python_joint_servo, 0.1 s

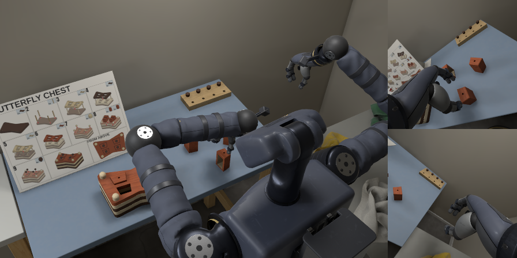R joints 125 94 -92 117 85 -88 27, 417 -451 253, 0 0 -100, 100 -9 0, 32, tips 15 23 124, 23 70 126, 6 71 125, -10 40 66, -22 39 60. L joints 100 -7 -95 100 64 -94 109, 430 -145 113, 0 0 -100, -100 -3 0, 56, tips 15 -11 125, 24 -82 125, 6 -83 125, -10 -40 66, -21 -39 59. Torso joints 669. Base. Camera -297 500 1147, 57 -42 -71, -58 -81 1
right.servo_j([2.189, 1.647, -1.607, 2.040, 1.491, -1.533, 0.471])
right.gripper.move(0.032)
right.move_thumb(0.015, 0.023, 0.124)
right.move_index(0.023, 0.070, 0.126)
right.move_middle(0.006, 0.071, 0.125)
right.move_ring(-0.010, 0.040, 0.066)
right.move_little(-0.022, 0.039, 0.060)
left.servo_j([1.753, -0.115, -1.657, 1.752, 1.116, -1.648, 1.900])
left.gripper.move(0.056)
left.move_thumb(0.015, -0.011, 0.125)
left.move_index(0.024, -0.082, 0.125)
left.move_middle(0.006, -0.083, 0.125)
left.move_ring(-0.010, -0.040, 0.066)
left.move_little(-0.021, -0.039, 0.059)
torso.move(0.669)
base.move(0.000, 0.000, 0.000)

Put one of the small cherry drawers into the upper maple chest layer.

right.servo_j([2.189, 1.649, -1.607, 2.041, 1.490, -1.532, 0.471])
right.move_index(0.023, 0.071, 0.126)
right.move_little(-0.021, 0.039, 0.059)
left.servo_j([1.701, -0.123, -1.646, 1.770, 1.066, -1.655, 1.882])
left.move_thumb(0.015, -0.011, 0.124)
left.move_middle(0.006, -0.083, 0.126)
left.move_ring(-0.010, -0.041, 0.066)
left.move_little(-0.021, -0.039, 0.060)
